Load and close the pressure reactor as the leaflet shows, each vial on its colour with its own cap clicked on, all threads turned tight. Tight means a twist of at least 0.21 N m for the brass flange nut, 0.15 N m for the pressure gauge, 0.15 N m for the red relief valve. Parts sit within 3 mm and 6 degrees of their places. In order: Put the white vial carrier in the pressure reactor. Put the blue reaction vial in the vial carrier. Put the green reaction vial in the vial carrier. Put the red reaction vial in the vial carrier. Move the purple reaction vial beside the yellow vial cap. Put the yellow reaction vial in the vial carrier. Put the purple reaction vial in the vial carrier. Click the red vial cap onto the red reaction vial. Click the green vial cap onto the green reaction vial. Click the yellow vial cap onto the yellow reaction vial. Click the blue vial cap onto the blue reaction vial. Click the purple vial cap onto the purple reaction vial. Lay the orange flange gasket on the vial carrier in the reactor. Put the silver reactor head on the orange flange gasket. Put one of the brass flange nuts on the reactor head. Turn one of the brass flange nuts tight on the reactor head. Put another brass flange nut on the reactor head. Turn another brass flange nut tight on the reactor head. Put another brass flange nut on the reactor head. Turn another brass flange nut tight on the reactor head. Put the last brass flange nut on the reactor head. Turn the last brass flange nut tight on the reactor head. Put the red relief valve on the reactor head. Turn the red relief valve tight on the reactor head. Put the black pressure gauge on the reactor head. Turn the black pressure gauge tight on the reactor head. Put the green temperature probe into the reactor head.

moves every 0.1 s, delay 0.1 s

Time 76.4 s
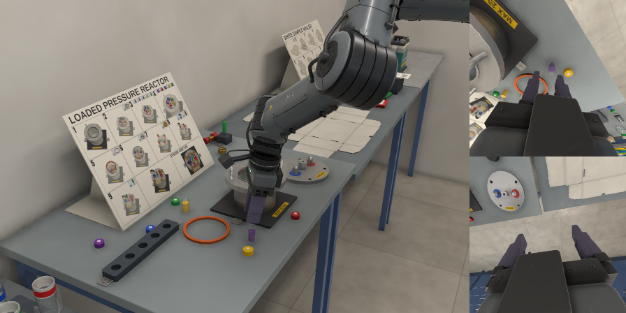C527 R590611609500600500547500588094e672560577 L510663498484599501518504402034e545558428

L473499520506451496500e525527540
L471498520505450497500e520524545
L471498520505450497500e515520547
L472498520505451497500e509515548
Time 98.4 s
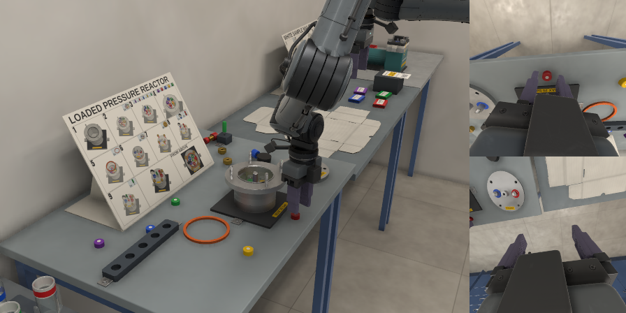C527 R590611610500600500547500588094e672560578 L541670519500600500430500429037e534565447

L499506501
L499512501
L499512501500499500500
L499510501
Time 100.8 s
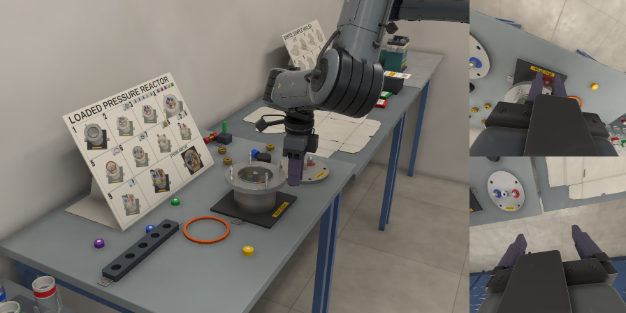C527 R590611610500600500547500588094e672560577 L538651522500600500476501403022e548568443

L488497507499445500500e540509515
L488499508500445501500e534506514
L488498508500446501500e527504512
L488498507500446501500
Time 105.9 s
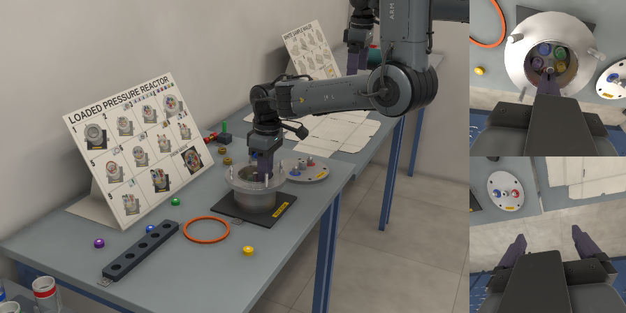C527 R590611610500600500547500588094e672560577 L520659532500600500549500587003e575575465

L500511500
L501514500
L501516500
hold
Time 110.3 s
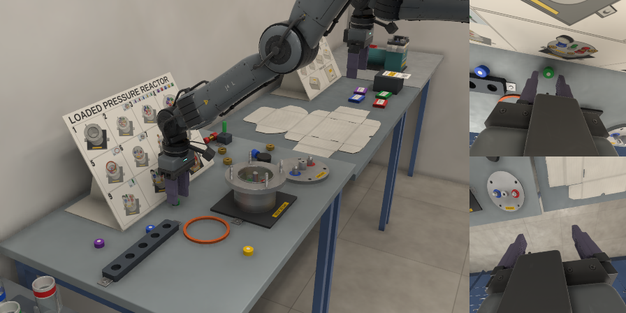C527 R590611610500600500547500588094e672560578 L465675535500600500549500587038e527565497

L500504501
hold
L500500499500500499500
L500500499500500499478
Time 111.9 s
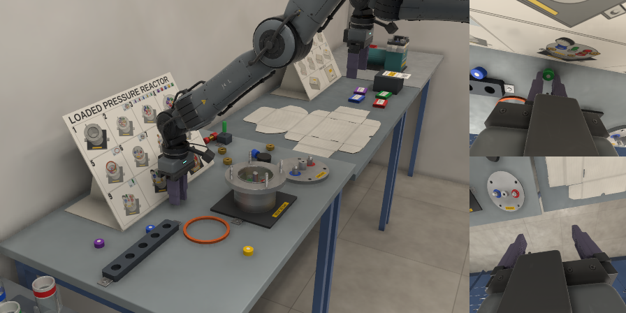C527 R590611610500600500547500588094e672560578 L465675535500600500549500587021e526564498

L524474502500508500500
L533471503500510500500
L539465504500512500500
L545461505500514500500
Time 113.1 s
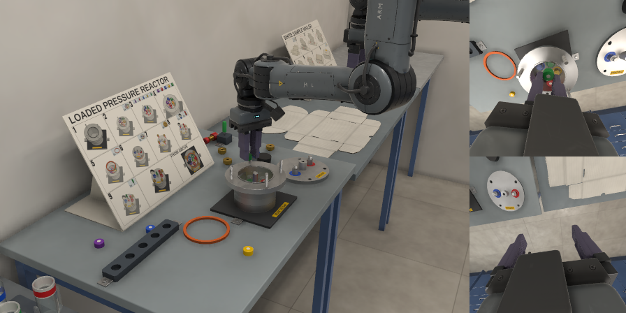C527 R590611610500600500547500588094e672560577 L512647540500600500585500552021e568576470

L501506500500501500500
L500503500
L500501500500500500500
hold
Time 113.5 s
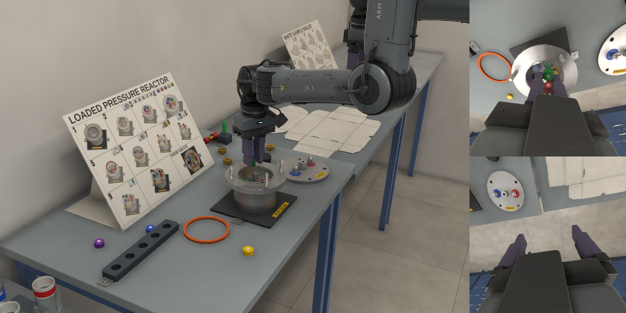C527 R590611610500600500547500588094e672560578 L513650540500600500586500551021e567576470

L500500501
hold
hold
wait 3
L499506499
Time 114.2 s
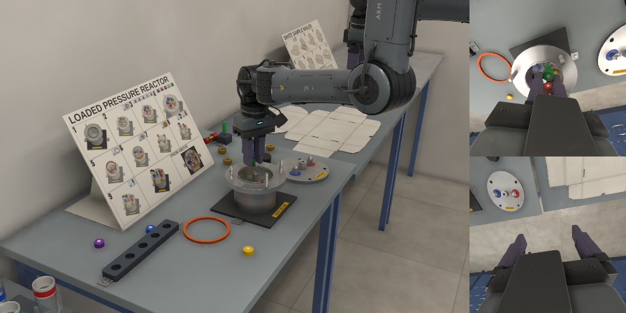C527 R590611610500600500547500588094e672560578 L513650540500600500586500551021e567576470

L499512498
L499515499
L500515500
L500511500
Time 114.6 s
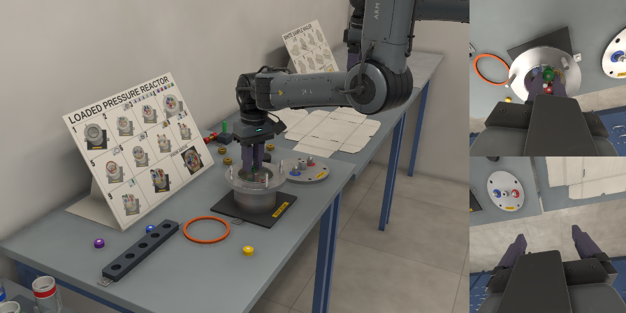C527 R590611610500600500547500588094e672560578 L513656539500600500586500551021e566576470

L500508500
L500505500
hold
hold
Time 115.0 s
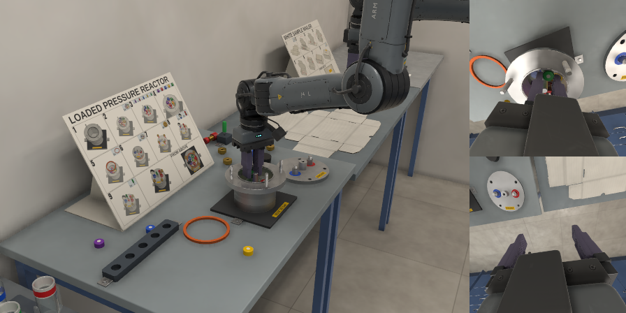C527 R590611610500600500547500588094e672560578 L513659540500600500586500551021e565576471

hold
L500500500500500500510
L500501500500500500505
hold
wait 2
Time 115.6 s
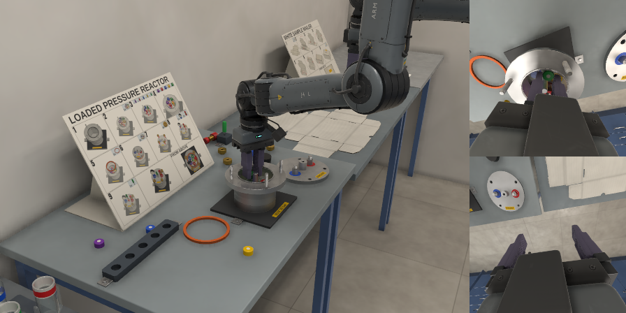C527 R590611610500600500547500588094e672560578 L513659540500600500586500551029e564576471

hold
L500498500
L500495500
L500495501500500500480
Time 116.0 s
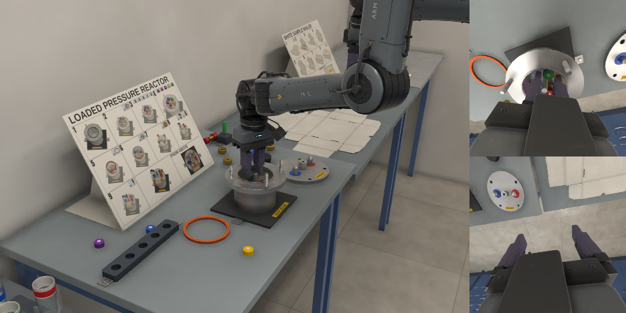C527 R590611610500600500547500588094e672560577 L513658540500600500586500551026e565576471

L499498503
L498500504
L498500503
L499500502
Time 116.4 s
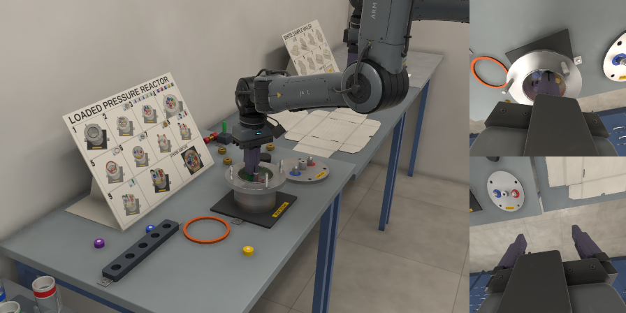C527 R590611610500600500547500588094e672560577 L512657541500600500586500551002e564576471

hold
L500502500
L500505500
L499507500
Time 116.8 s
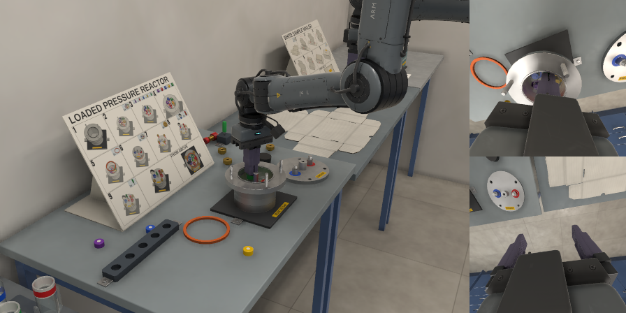C527 R590611610500600500547500588094e672560578 L512658541500600500586500551002e564576472

L499509500
L501512499
L502515499
L502516499
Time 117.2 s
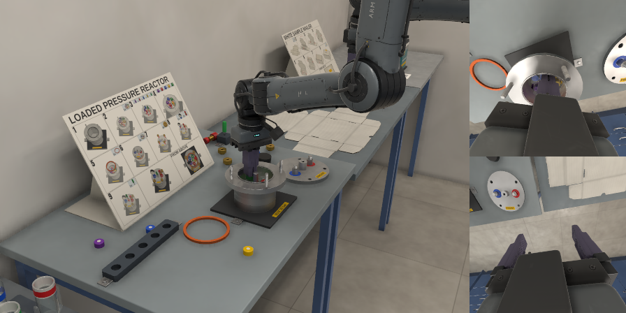C527 R590611609500600500547500588094e672560577 L512659541500600500586500551002e563576472

hold
hold
L502508498
L502499499
L502486499
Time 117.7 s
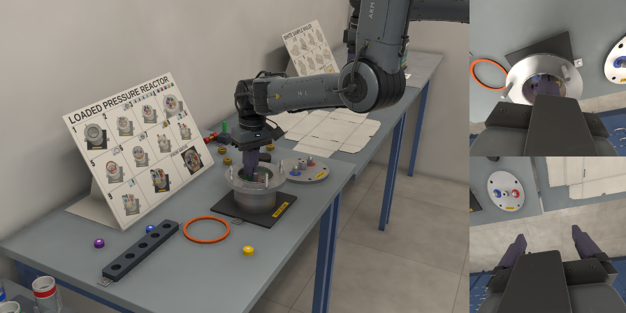C527 R590612610500600500547500588094e672560577 L512659541500600500586500551002e563576472

L499472497500499500535
L498466484500493500500
L498467468500487500500
L497478453500482500500
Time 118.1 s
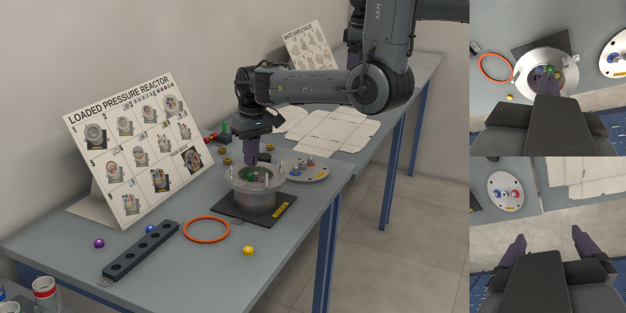C527 R590611610500600500547500588094e672560578 L512649538500600500583500555006e568576470

L496491444500479500500
L496507442499478500500
L496521445499479500500
L495530448500480500500
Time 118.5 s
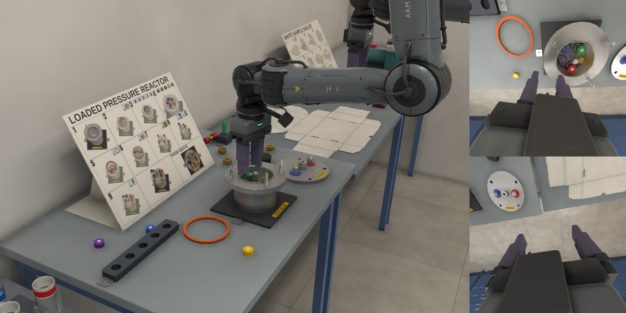C527 R590611610500600500547500588094e672560577 L510644515500600500563500577037e582573464

L496534451500481500500
L497534454499482500500
L497532457499484500500
L497527468500488501500
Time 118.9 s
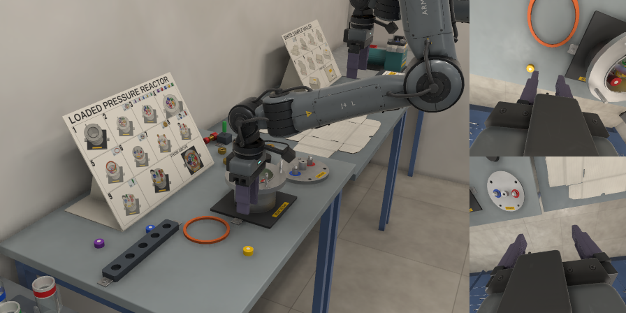C527 R590611610500600500547500588094e672560578 L509659493501600500538500593037e588572466

L498520479500492501500
L499514490500496500500
L499510497500498500500
L500506500
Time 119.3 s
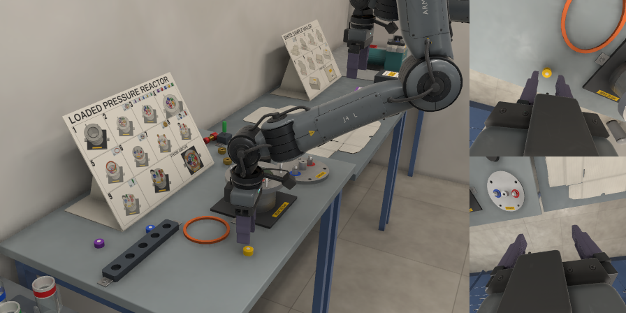C527 R590611610500600500547500588094e672560578 L508668483500600500525499597037e587573468

L501504500
hold
hold
hold
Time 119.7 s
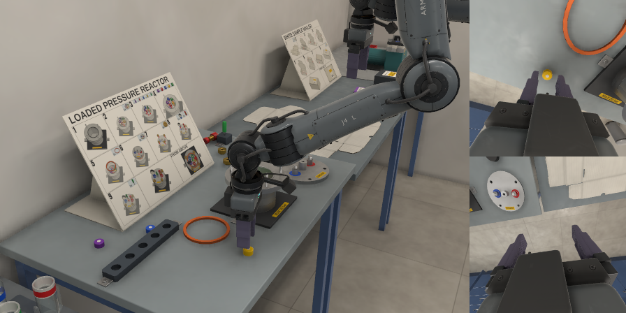C527 R590611610500600500547500588094e672560578 L508670483500600500524500597037e586573468

hold
L500506500
L499513500499500500500
L499513500
L499510500
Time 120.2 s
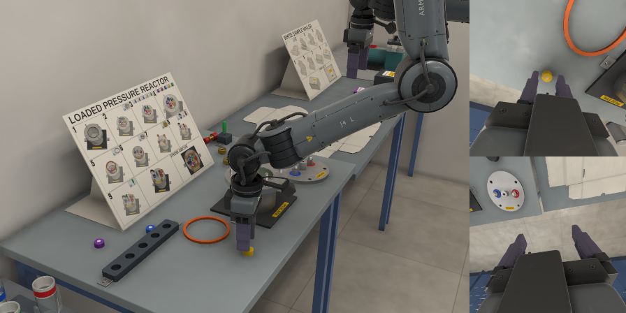C527 R590611610500600500547500588094e672560578 L508673483500600500524500597037e585573467

L500507500
L500504500
hold
hold
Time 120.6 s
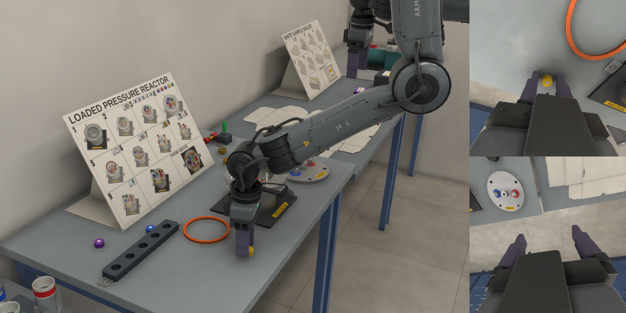C527 R590611610500600500547500588094e672560578 L508676483500600499524501597037e583574467

L500500501500500500478
hold
L500500500
hold
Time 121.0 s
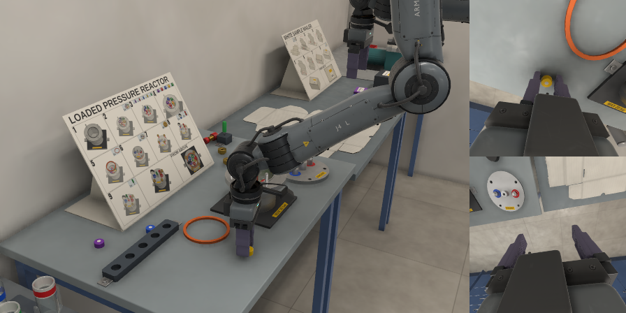C527 R590611610500600500547500588094e672560578 L508676483500600499524501597031e583574467

hold
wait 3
L500492500
L501482503500499500500
L504472516500492500500
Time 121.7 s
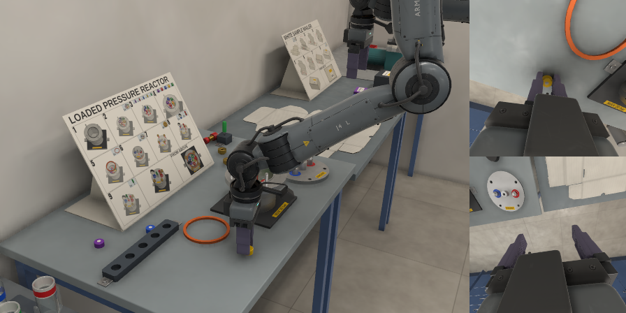C527 R590611610500600500547500588094e672560578 L507675483500600499524501597021e583574467

L506465531500485500500
L508461540500480500500
L508459543500478500500
L509459544500477500500
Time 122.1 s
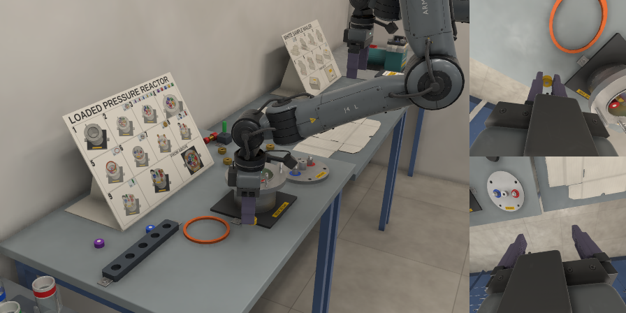C527 R590611610500600500547500588094e672560578 L509662492500600500509500600021e590572469

L509460545500477500500
L509468546500476499500
L509480548500475499500
L510497550500475500500
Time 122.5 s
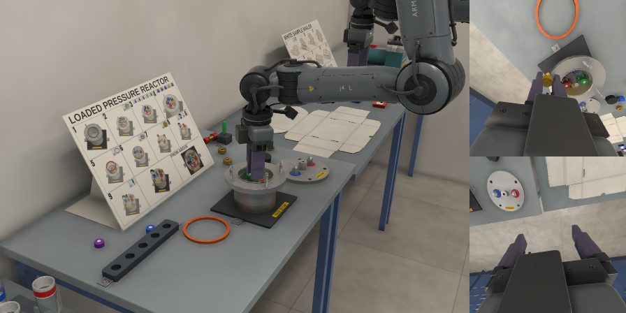C527 R590611610500600500547500588094e672560578 L513645512500600499473500596021e584573463

L511512549500475500500
L509516539501480500500
L505514527501486500500
L503513513500492500500
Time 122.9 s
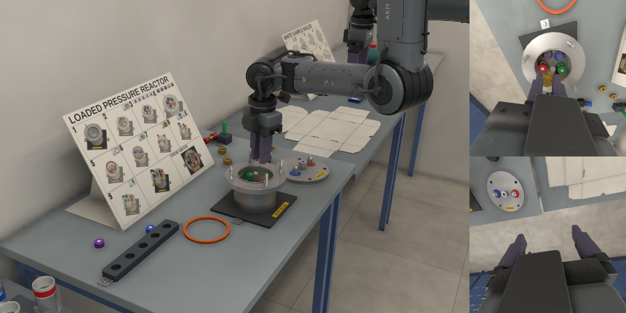C527 R590611610500600500547500588094e672560578 L518646535500600499437501578021e574576471

L501510505
L500506501
L500504500
hold
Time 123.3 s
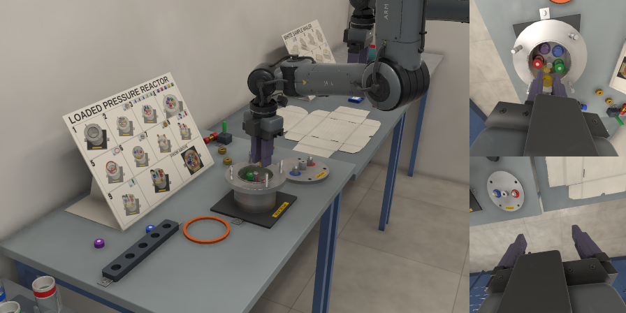C527 R590611610500600500547500588094e672560578 L519650539500600499432501573021e575576476

hold
hold
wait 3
L499505499
L499511499501500501500e506499503
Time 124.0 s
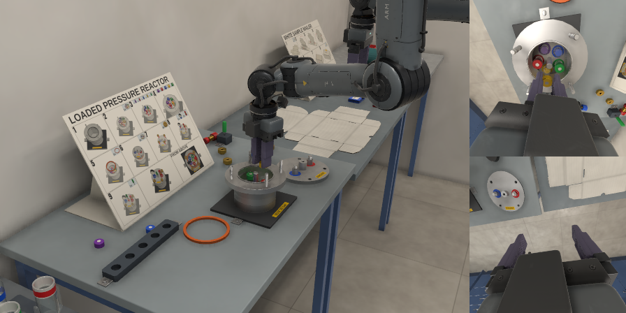C527 R590611610500600500547500588094e672560577 L519651539500600499432501573021e575576477

L501514500
L501515499
L500512500
L500507500
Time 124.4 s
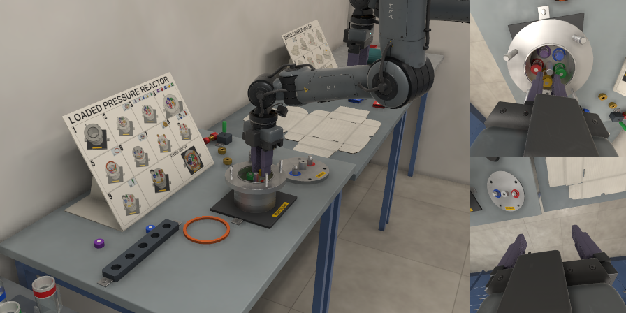C527 R590611610500600500547500588094e672560578 L519656538500600500432500573021e578575479

L500504500
L500502500
L499501500
hold
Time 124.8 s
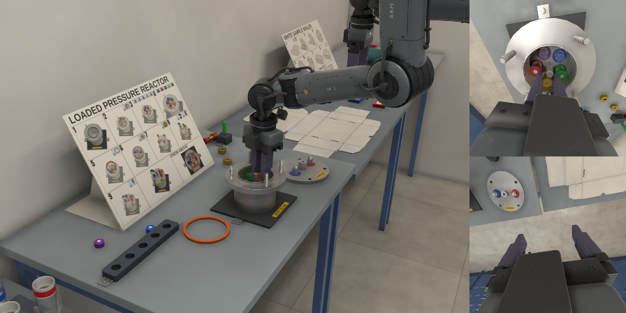C527 R590611610500600500547500588094e672560578 L519659539500600500432499573021e579575480

hold
hold
L500501500500500500510
L500500500500500500505
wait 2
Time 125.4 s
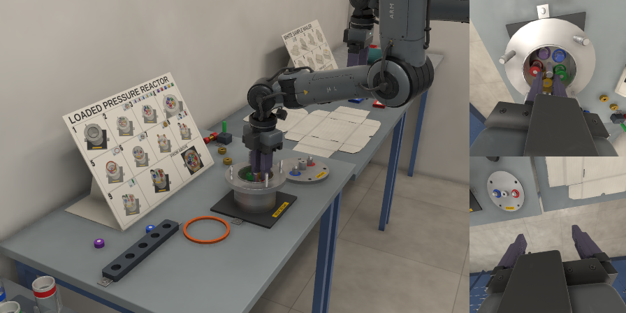C527 R590611610500600500547500588094e672560577 L518659539500600500432500573021e579575480

hold
hold
L500499500
L500496500
L501495501500500500480
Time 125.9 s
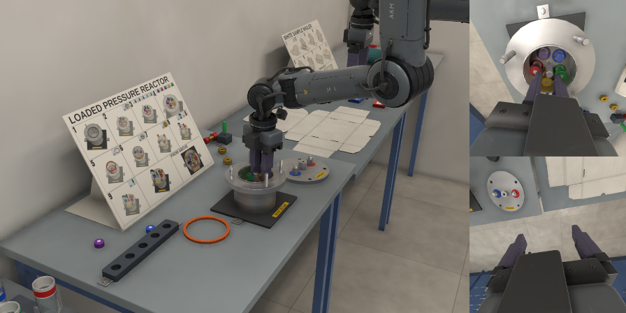C527 R590611610500600500547500588094e672560577 L518658538500600500432499573026e579575480

L503498502
L503500502
L502500502
L501500501
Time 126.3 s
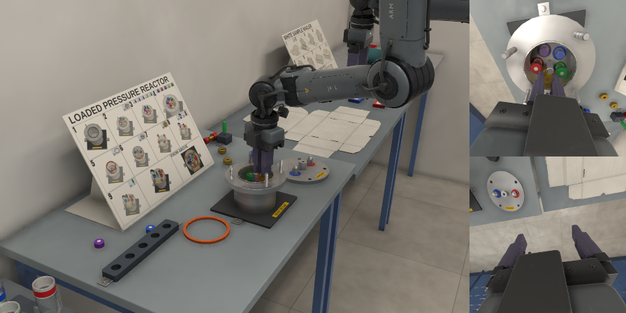C527 R590611610500600500547500588094e672560577 L519657539500600500432499573009e578575480

hold
L501502500
L500505500
L500507500
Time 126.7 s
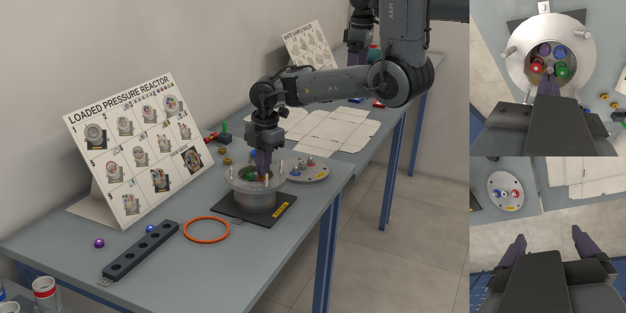C527 R590611610500600500547500588094e672560577 L520658539500600500432500573002e579575480

L500509500
L500512500
L501514499
L501515499
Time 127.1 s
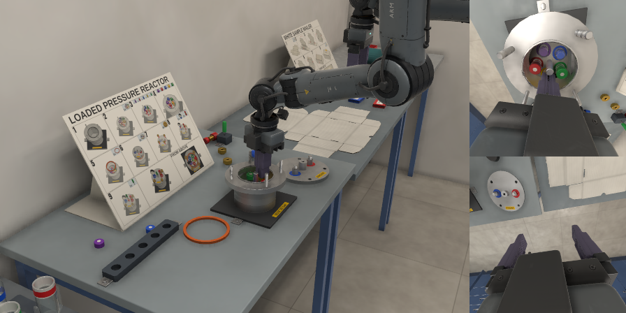C527 R590611609500600500547500588094e672560577 L519659540500600501432500573003e579575481

hold
L501515499
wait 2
L501509499
L501501499
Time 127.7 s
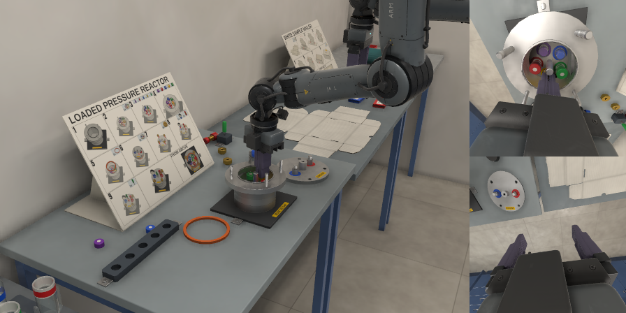C527 R590612609500600500547500588094e672560577 L520659540500600500432500573003e579575482

L501489499
L500476500
L499466500
L499464500
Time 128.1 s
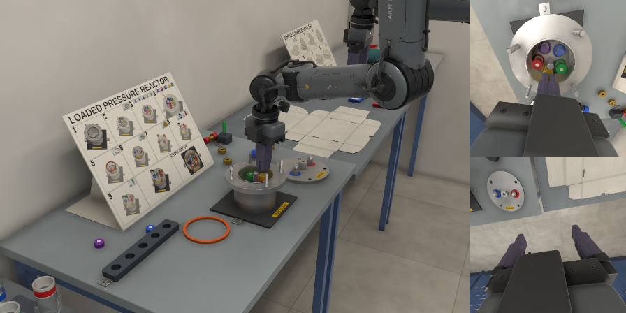C527 R590611610500600500547500588094e672560578 L520652540500600500432499573002e578575478

L500472500
L500482500
L501491500
hold
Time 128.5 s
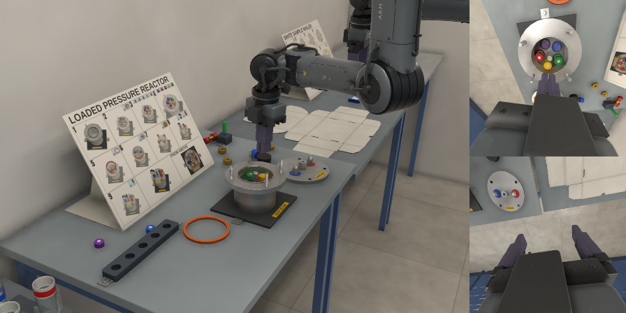C527 R590611610500600500547500588094e672560578 L520641539499600501432499573002e571576470

hold
hold
B504501500
B516504500
B531508500
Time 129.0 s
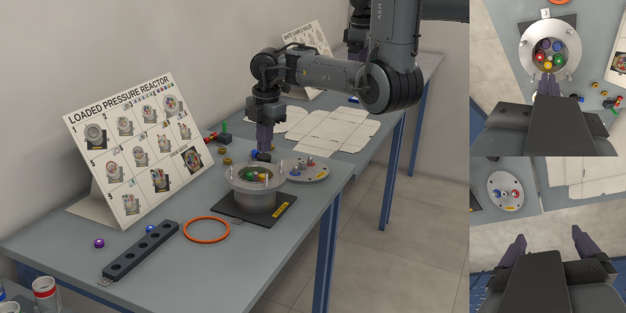C527 R590611610500600500547500588094e672560578 L520641539500600500432500573002e570576470

B543511500
L497499501 B548512501
B545511501
B536509500
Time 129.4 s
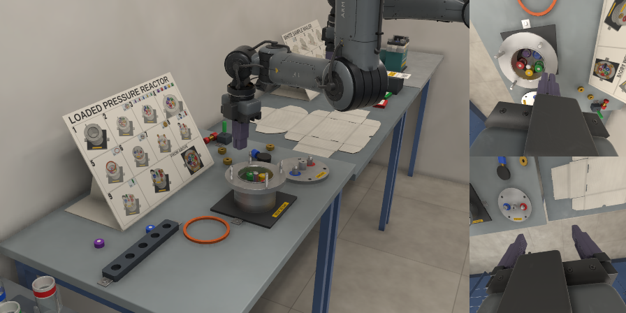C527 R575611613500600500547500588094e655560582 L505641543499600500432499573002e553576474

B522506500
hold
hold
hold
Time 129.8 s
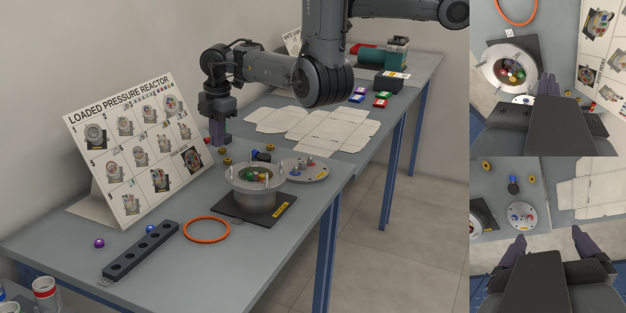C527 R561611617500600500547500588094e643560585 L490641546500600500432499573002e542576477

hold
hold
hold
L495504494500505500535
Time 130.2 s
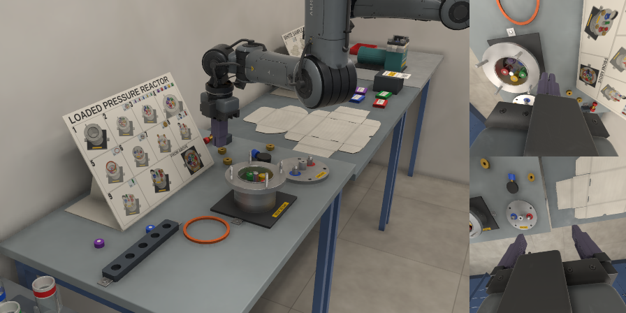C527 R562611616500600500547500588094e644560584 L492641546500600500432499573002e542576477

L487508487500511500500
L477514477500520500500
L467519468500528500500
L463523462499532500500
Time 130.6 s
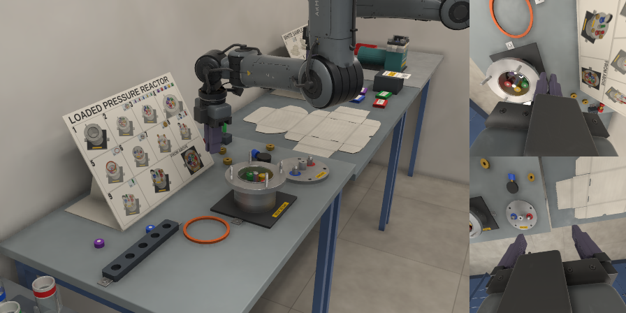C527 R562611616500600500547500588094e644560584 L486644541500600501446499584015e546576478

L461525460500534500500
L459525460500535500500
L459524460500536501500
L460523460500535501500
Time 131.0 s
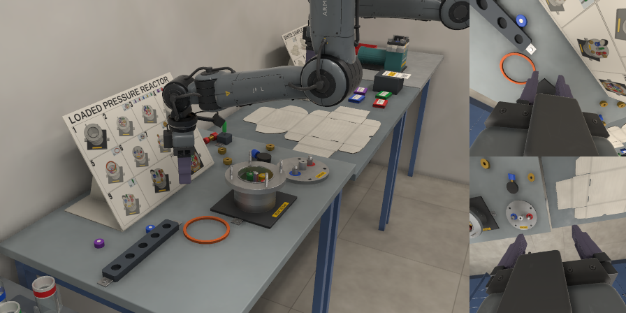C527 R562611616500600500547500588094e644560584 L469655523501600500495500600037e545576482

L463522462500532500500
L471519471500525500500
L480516481500517500500
L491513490500509500500
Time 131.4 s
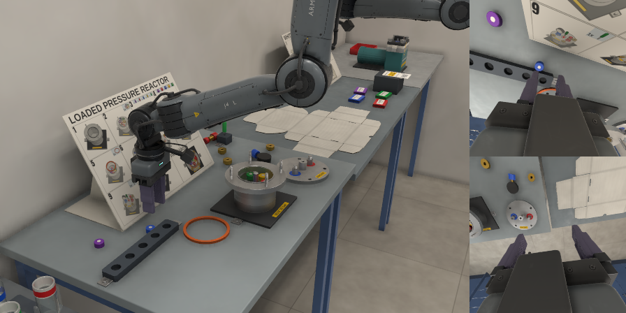C527 R562611616500600500547500588094e644560584 L453665507500600500541500591037e532576481

L496510496500503501500
L499507499
L500504500
hold
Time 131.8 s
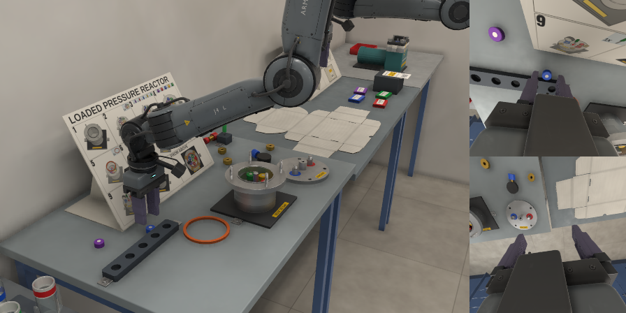C527 R562611616500600500547500588094e644560584 L450670504500600500549500587037e528576480

hold
hold
L501506500
L501512500
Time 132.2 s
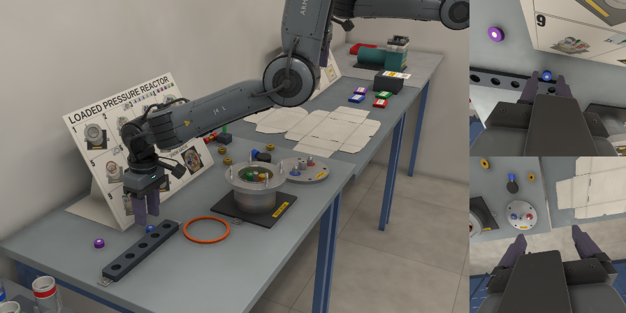C527 R562611616500600500547500588094e644560584 L450671504500600500549500587037e528576480

L500512500
L500510500
L501507499
L501504499
